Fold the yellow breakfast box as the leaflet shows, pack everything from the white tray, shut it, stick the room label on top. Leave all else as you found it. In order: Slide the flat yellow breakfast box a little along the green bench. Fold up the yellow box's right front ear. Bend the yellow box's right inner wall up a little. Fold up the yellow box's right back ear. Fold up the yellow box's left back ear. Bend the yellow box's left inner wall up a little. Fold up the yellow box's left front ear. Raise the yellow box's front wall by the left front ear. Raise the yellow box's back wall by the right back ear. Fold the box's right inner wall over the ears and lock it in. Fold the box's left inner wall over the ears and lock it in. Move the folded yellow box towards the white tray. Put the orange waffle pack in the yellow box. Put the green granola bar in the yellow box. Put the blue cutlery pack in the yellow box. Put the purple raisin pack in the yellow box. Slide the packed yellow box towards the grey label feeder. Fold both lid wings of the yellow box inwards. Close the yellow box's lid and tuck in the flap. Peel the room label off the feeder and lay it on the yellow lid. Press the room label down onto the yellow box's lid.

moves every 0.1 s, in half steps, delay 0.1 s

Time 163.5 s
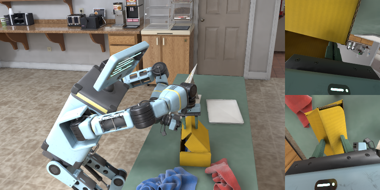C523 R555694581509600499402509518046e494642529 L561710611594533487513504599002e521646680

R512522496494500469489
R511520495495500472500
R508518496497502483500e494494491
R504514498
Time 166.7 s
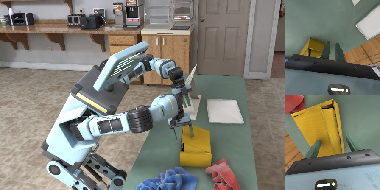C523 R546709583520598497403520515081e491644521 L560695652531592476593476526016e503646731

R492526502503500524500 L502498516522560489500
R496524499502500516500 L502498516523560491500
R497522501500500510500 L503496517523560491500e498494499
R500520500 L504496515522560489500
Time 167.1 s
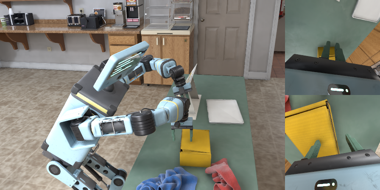C523 R544713583502600500401502516081e494649524 L561694656528594479592467478016e502648732

R500516500 L502496511518546491500
L501498506509522497500
hold
hold
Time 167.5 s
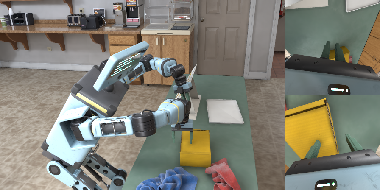C523 R543716583500600500401500516081e495651524 L561693658527594481578467446016e502647732

hold
hold
hold
L500502500
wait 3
R496466492500500500500 L508498471497524498496
R491432482499500497463e479460481 L512496443495550497500
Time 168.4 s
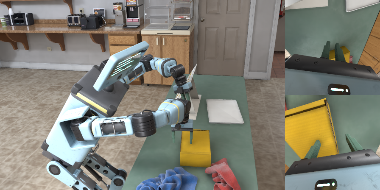C523 R543716583501600500401501516081e495651524 L561694658527594481578467446016e502647732

R479430459498502492500e465452459 L513494431496560495497
R465454438497502486500 L513492431496558495500
R458470420495502482500 L513492431495558494497
R453480412496504481500 L510494432495558494500
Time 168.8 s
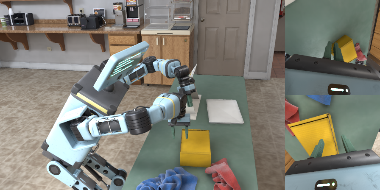C523 R539703575507600499402507517049e488642515 L564692645520593469549463421009e508648725

R451484409496504481500 L512494433496558495497
R451484409495504479500 L512494433496558495500e534510439
R451484409494504481500 L512494433493560495500e532510435
R451484409494502481500e412532423 L509494441493556495500e527510436
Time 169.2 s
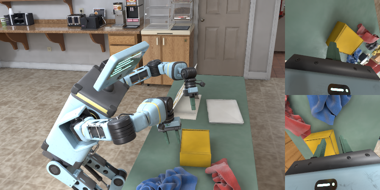C523 R528699556523597495405523519044e471641496 L566691630507591459510459409000e516651713

R450486410495502479500e408554425 L506498463498534496500
R451486409495504479500e401556432 L502498487
R451482409495504479500e392546446
R450482410496504481500e387550457
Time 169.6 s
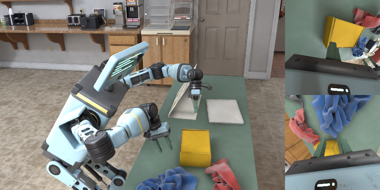C523 R518696536538592491410539520044e450650480 L568690621498590457485457411000e519652704

R450482410496504481500e383556466
R451484409494504481500
R451484409495504479500
R450484410495502479500
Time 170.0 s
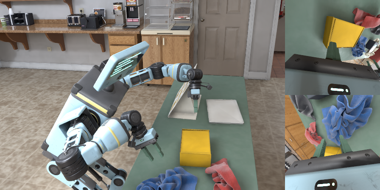C523 R507691516551585486418553521044e424662472 L567690621498590457485457411000e519652704

R451482409495502479500
R451482409496504478500
R449482407496504478500
R449480407495504479500
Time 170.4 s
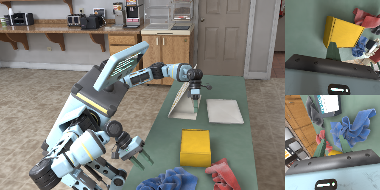C523 R496687496564575481428566520044e396675476 L567690621498590457485457411000e519652704

R451480409495504479500
R454482415496504481500e420530547
R470490448499502487500e449508533
R490496483e482498512
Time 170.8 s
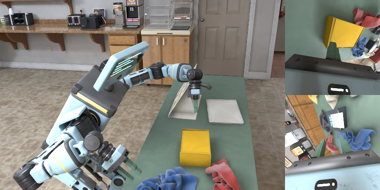C523 R484683476574564477439577519044e376684486 L567690621498590457485457411000e519652704

Re497500501
hold
R500500500
hold
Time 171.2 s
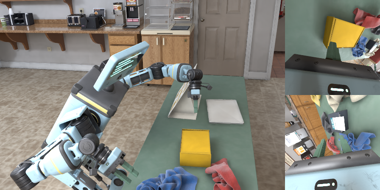C523 R483683474575562477441578519044e374684487 L568690621498590457485457411000e519652704

hold
R515532496
R528566490
R533580486e501500498
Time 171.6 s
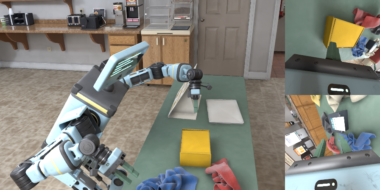C523 R484685474575562477441578519044e374684487 L567690621498590457485457411000e519652704

R531578487498502499500e509506497
R532576488e514504493
R534570489e518494488
R535558488e526494484
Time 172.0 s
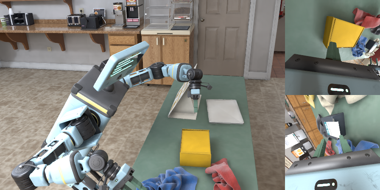C523 R491702471575562476441579519044e375684486 L567690621498590457485457411000e519652704

R537542489
R536528490
R530522491499500502493
R526522491
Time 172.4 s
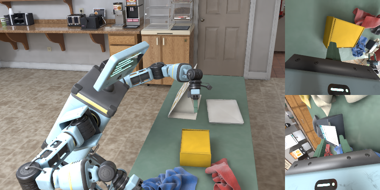C523 R499712469575562476441579519044e381682482 L568690621498590457485457411000e519652704

R523518491500500500494
R515500496
R512482496500500500493
R509476497
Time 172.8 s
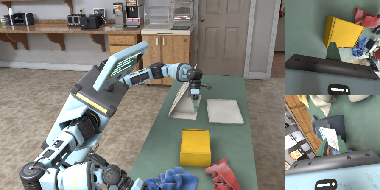C523 R503715467575562477441578518031e386681480 L567690621498590457485457411000e519652704

R503474499
R500482500
hold
hold
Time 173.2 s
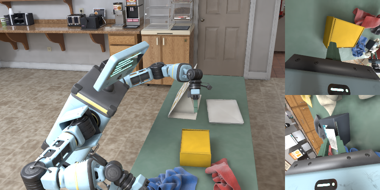C523 R504710467574563477440578519024e387680479 L567690621498590457485457411000e519652704

R502500501501500498476
hold
hold
hold
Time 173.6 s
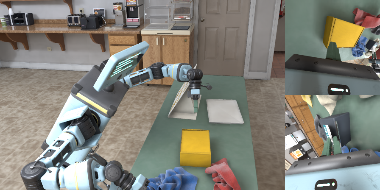C523 R505710467575562477441578519001e387680479 L567690621498590457485457411000e519652704

hold
hold
R501488498e503506499
R507478497
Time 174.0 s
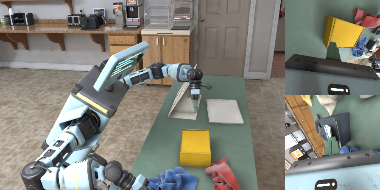C523 R505710467575562477441578519000e387680479 L567690621498590457485457411000e519652704

R509472497
R509472497
R509472497
R512472496
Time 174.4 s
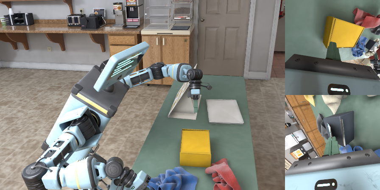C523 R506705466575562477441578519000e389680478 L568690621498590457485457411000e519652704

R512472496
R509468497
R500442500
R493416507
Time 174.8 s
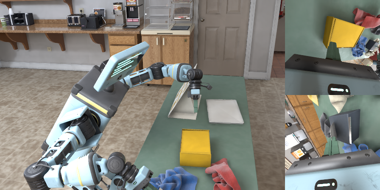C523 R509698466575562477441578519000e392678477 L568690621498590457485457411000e519652704

R491418520
R497436537
R513462559499498502500
R526482578
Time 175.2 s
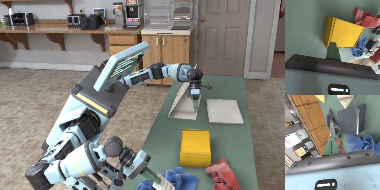C523 R507682470575562477441578519000e395676476 L567690621498590457485457411000e519652704

R537494588500496500500
R541500593
R541502593500496500500
R541500593
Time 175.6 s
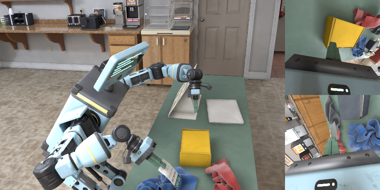C523 R515680488575562478440578518000e406670473 L567690621498590457485457411000e519652704

R541500593500498500500e583466499
R542500594500496500500e589458505
R542500594e594458511
R541500593499496502500e600466517
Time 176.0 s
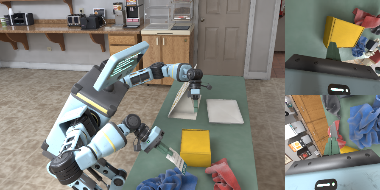C523 R524680509576562480440578516000e424663472 L568690621498590457485457411000e519652704

R541500593e602470524
R541500593500496500500e602468535
R541500593e597470539
R541500593498498499500e597470549
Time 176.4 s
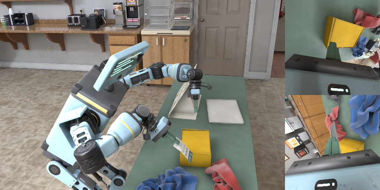C523 R533680529576562482439578514000e446656478 L568690621498590457485457411000e519652704

R541500593498496499500e591472555
R539500595
R539500595500496500500
R541500593
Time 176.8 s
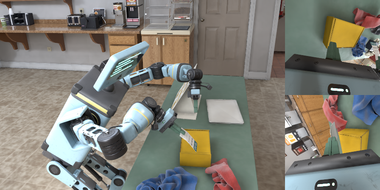C523 R542680550577562483439578513000e467650489 L568690621498590457485457411000e519652704

R541500593500496500500e569480576
R541500593
R541500593501496498500
R537500588501496498500
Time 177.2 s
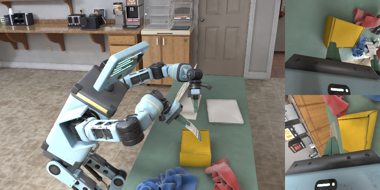C523 R551680570577563485439578511000e483646506 L568690621498590457485457411000e519652704

R523500555
R506500519
hold
hold
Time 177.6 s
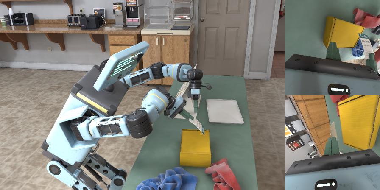C523 R557680582577562486439578511000e490646517 L568690622498590457485457411000e519652704

R507536497
R511570498 L501502496
R508576496 L500508461497500501500
R502560497 L499514424494500501500
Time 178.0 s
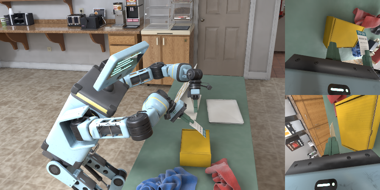C523 R557688582577562487439578511000e491650516 L567690621498590457485457411000e519652704

R498546499e505516503 L497518408493500500500
R494538501 L497520408493500500500
R491532503 L498518411494500501500
R487536501 L499518410494500501500
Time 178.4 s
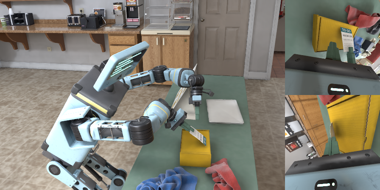C523 R557699582577562487439578511000e492655516 L567694603497588453485453413000e523655691

R486538500 L495522415493500500500
R484536502 L493530425493500500500e505514443
R486530503 L489546449
R488524504 L486558471497500501500
